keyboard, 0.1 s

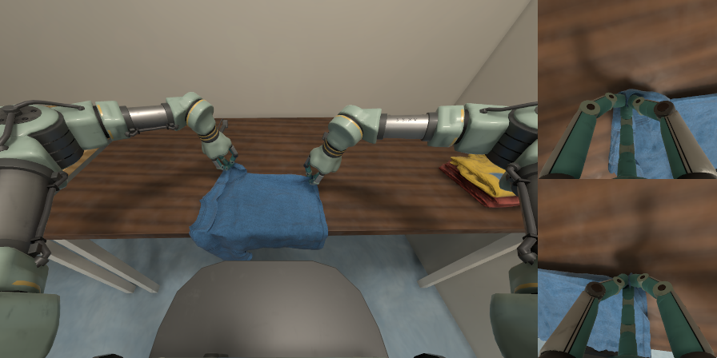R 149 440 444, -18 96 24, 76 28 -59, 1, tips 0 -6 148, 7 6 148, -8 6 149. L -151 434 506, 17 96 24, 95 -22 22, 1, tips 0 8 147, 9 -5 146, -5 -5 147. Base. Head 0 45. Camera 1285, 0 71 70, 100 0 0

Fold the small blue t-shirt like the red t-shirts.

R> d2 f1 w4 i1 z51 L> d2 f1 w3 i1 z45
